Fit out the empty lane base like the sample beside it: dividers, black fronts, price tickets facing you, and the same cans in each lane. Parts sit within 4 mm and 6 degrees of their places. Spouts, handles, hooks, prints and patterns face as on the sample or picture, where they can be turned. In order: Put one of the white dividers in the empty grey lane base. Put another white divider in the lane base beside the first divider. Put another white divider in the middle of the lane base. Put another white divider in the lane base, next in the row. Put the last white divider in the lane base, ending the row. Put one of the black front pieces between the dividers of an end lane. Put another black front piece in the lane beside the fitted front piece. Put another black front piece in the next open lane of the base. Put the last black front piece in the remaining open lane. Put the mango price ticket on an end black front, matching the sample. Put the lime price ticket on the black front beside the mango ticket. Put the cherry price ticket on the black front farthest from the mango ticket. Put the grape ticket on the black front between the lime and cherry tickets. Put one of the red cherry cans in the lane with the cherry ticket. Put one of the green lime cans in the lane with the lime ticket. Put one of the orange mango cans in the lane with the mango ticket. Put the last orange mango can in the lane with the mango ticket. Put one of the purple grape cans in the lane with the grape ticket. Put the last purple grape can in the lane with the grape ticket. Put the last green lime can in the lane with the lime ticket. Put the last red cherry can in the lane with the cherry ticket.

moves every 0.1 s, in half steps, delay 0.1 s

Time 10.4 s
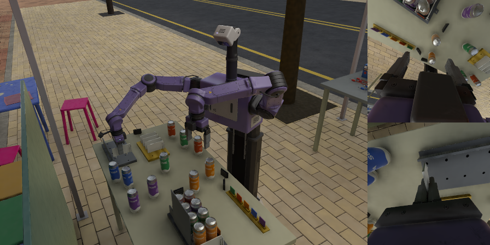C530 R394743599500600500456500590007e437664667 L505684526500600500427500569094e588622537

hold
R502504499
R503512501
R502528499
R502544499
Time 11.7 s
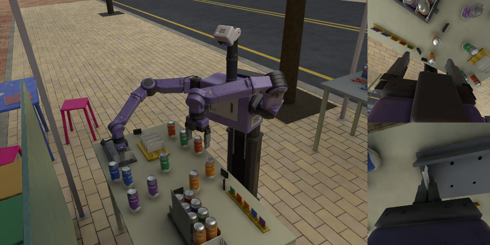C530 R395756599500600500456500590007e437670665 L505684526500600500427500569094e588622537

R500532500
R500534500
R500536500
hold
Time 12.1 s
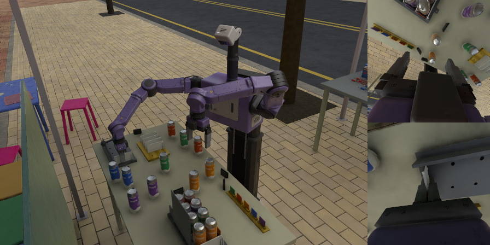C530 R395757599500600500456500590007e437671664 L506684526500600500427500569094e588622537

hold
R498520501
R498506501502498499510
R500502500
hold
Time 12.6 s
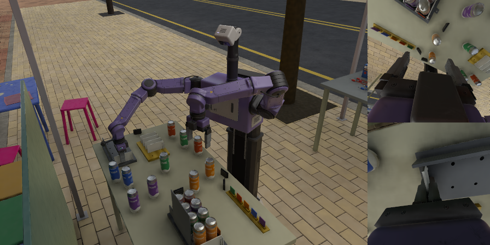C530 R395757599500600500456500590008e437671664 L506684526500600500427500569094e588622537

hold
hold
hold
hold
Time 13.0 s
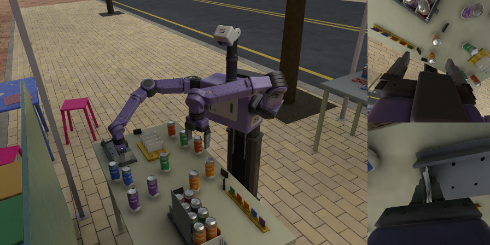C530 R395757599500600500455500589017e437671664 L505684526500600500427500569094e588622537

hold
hold
hold
hold
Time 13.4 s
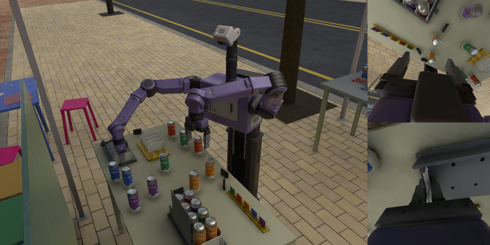C530 R395758599500600500455500589017e437671664 L505684526500600500427500569094e588622537

hold
R498488501
R498472501
R500444500
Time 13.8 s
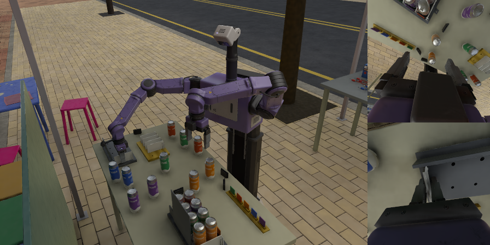C530 R395757599500600500455500589017e437671664 L505684526500600500427500569094e588622537

R503424501
R502422499
R503434501
R510460507
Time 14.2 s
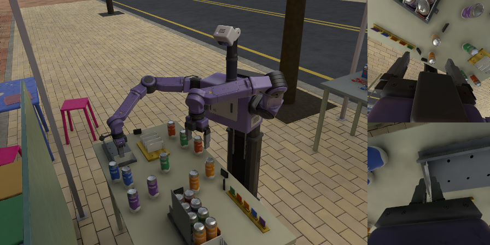C530 R395748599500600500455500589017e437665667 L505684526500600500427500569094e588622537

R522480514500500500503
R547494527
R574498541
R603498556
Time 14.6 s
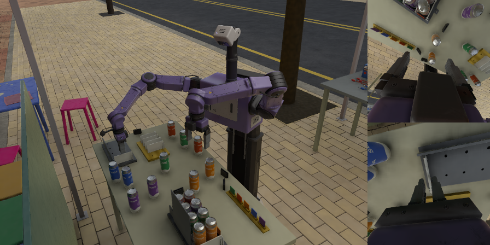C530 R398741601500600500455500589020e437663671 L505684525500600500427500569094e588622537

R625500571e517508613
R637500578
R639500579
R627500572501502497500
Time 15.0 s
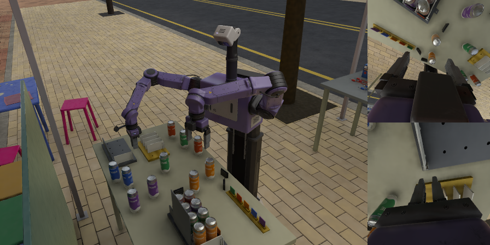C530 R417741612499600500455500589020e440663689 L505684526500600500427500569094e588622537

R611500561
R584502545
R558500531
R530500517
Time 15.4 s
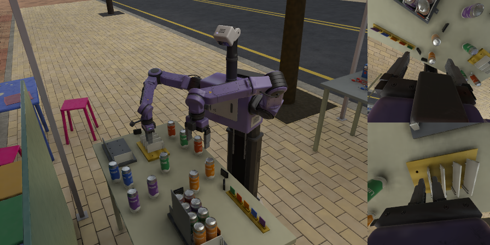C530 R436741622500600499456500590020e445668704 L505684526500600500427500569094e588622537

hold
hold
hold
R502510499
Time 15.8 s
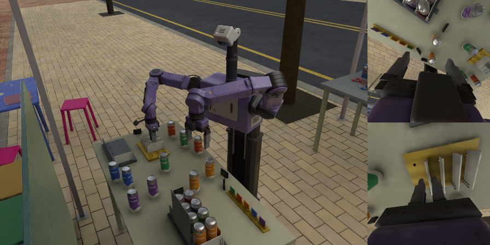C530 R440741624500600500456500590020e446670707 L505684526500600500427500569094e588622537

R503524501
R503548501
R501568502
R500576500
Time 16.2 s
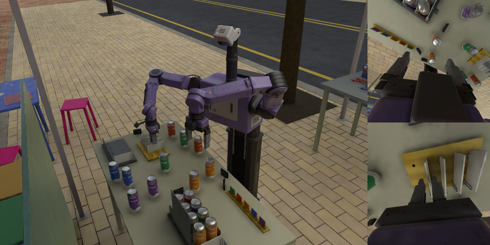C530 R440746624500600500456500590020e446670706 L505684526500600500427500569094e588622537

R500570500
R500546500
hold
hold
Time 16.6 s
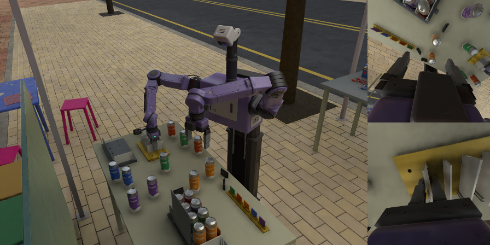C530 R440757625501600501456500590020e444670702 L505684526500600500427500569094e588622537

R500500500498500501480
hold
hold
hold
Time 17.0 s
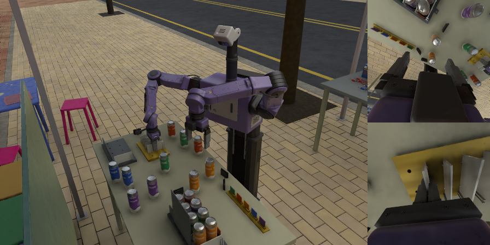C530 R440757625500600500456500590007e444670702 L505684526500600500427500569094e588622537

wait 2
R500488500
R500470500
R499438498
R495416498
R478412495
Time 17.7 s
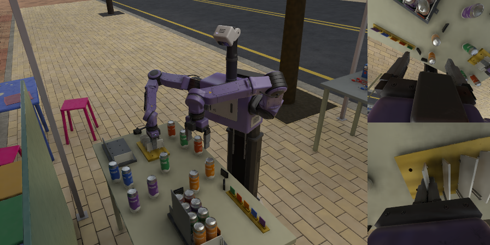C530 R440753624500600499456500590007e445670704 L505684526500600500427500569094e588622537

R454424490
R417452481
R385476474502500499500
R358492468
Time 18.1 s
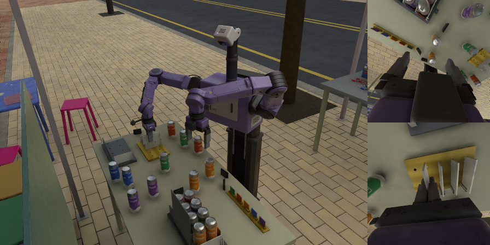C530 R434740623500600499456501590007e445668705 L505684526500600500427500569094e588622537

R346498465
R341500465
R348500466
R370500469
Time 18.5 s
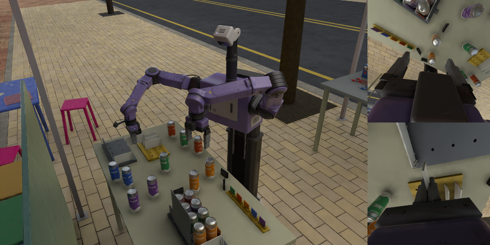C530 R409739618501600501456500590007e441662692 L505684526500600500427500569094e588622537

R399502476
R436506485
R464512494
R486522498
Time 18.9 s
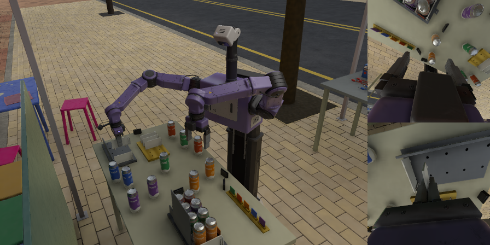C530 R391739613501600500456500590007e438662678 L505684526500600500427500569094e588622537

R496530500
R500526500
R500514500
hold
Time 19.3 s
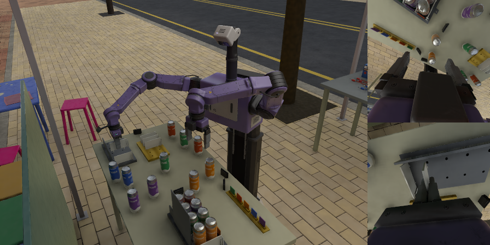C530 R388743613500600500456500590007e437664676 L505684526500600500427500569094e588622537

hold
hold
hold
R500504500
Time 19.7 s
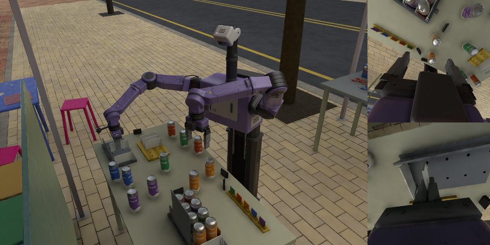C530 R388744613500600500456500590007e437664676 L505684526500600500427500569094e588622537

R501512502
R501528502
R501544502
R500552500
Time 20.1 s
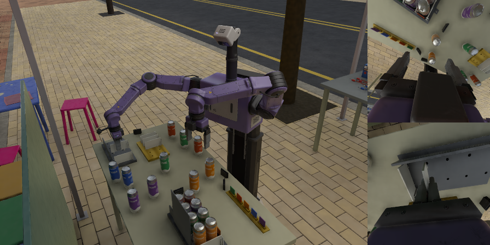C530 R388745613500600500456500590007e437665676 L505684526500600500427500569094e588622537

R500550500
R500538500
R500528500
R500524500
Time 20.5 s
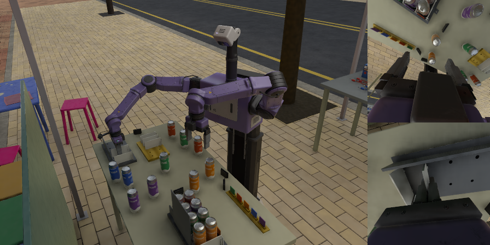C530 R388754613500600500456500590007e437668674 L505684526500600500427500569094e588622537

R500524500
R500528500
R500530500
R500530500
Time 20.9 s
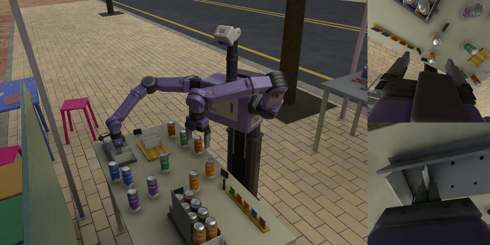C530 R388757613500600500456500590007e437670673 L505684526500600500427500569094e588622537

R500536500
hold
hold
hold
R499520503
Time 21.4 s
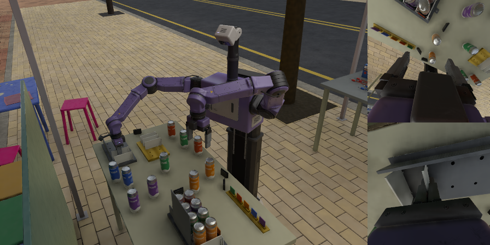C530 R388757613500600500456500590007e437670672 L506684526499600500427500569094e588622537

R501506502502498499510
R501502502
hold
hold
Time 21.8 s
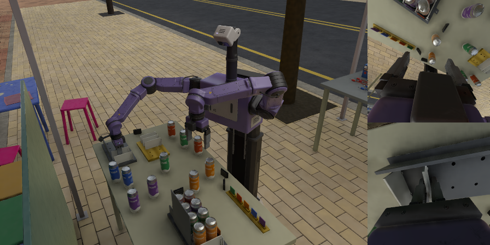C530 R388758613500600500455500589017e437670673 L505684525500600500427500569094e588622537

hold
hold
hold
hold
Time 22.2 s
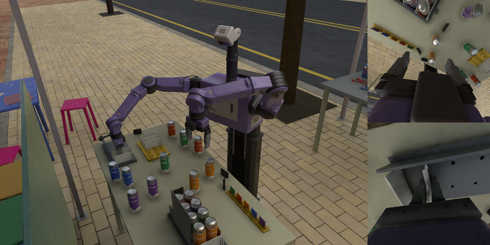C530 R388757613500600500455500589017e437670673 L505684526500600500427500569094e588622537

hold
R500486500
R500470500
R500444500
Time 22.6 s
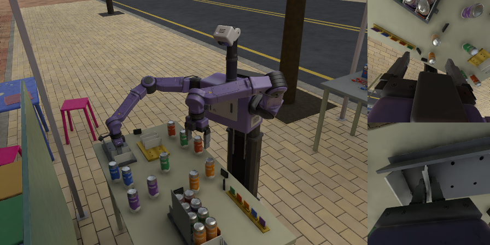C530 R388756613500600500455500589017e437670673 L505684526500600500427500569094e588622537

R500426500
R500424500
R503436501
R511462506e503492521
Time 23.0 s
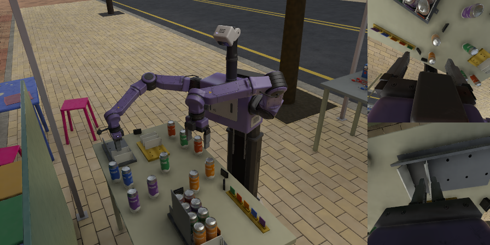C530 R388745613500600500455500589017e437665676 L505684526500600500427500569094e588622537

R525480511500500500503
R549494521
R575498534
R606500549
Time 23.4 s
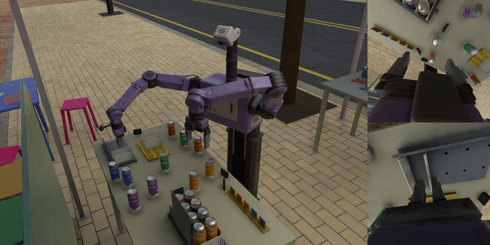C530 R393741615500600500455500589020e438664681 L505684526500600500427500569094e588622537

R630500557
R644500564
R646500565
R635500559
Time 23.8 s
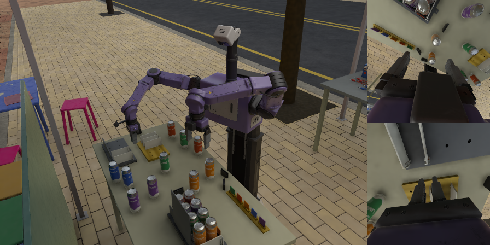C530 R414741625499600500455500589020e443666699 L505684526500600500427500569094e588622537

R618500552
R587500537
R560500525
R531502515
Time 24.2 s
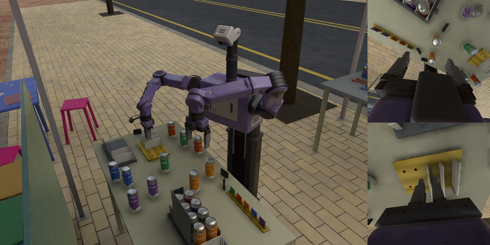C530 R433741633499600500455500589020e451675714 L505684526500600500427500569094e588622537

R514502507
hold
hold
hold
R500510500500502500500
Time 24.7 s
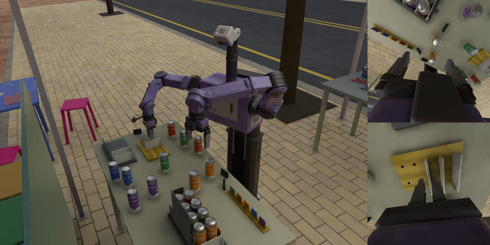C530 R435741634500600500455500589020e452677716 L505684526500600500427500569094e588622537

R500522500
R500546500
R500566500
R500576500
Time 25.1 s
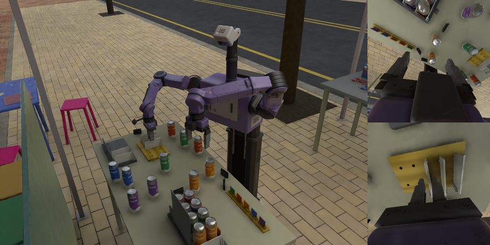C530 R436746634500600500456500590020e452677715 L505684526500600500427500569094e588622537

R500570500
R502546499
hold
R502506499
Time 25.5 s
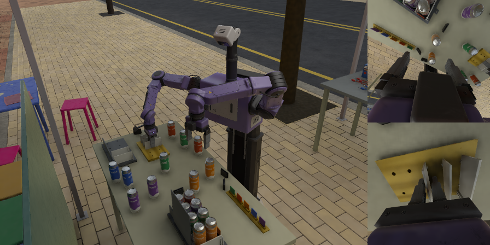C530 R435757634500600500456500590020e450676713 L505684526500600500427500569094e588622537

R500500500500500500480
hold
hold
R500500500
hold
